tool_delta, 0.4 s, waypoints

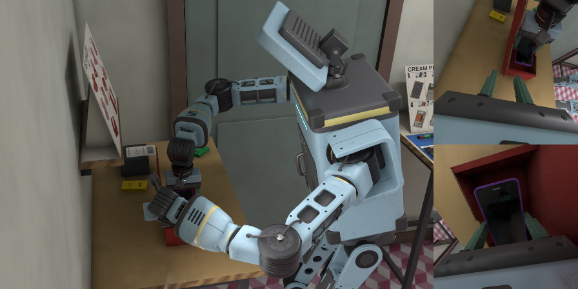R -105 1004 1363, 1 100 2, -98 1 -18, 75. L -148 904 1172, -10 70 71, 98 -4 18, 36. Base. Camera 1089, 0 50 87, 100 0 0

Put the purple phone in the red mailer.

R501503563499500501495 L500500500 B500500500
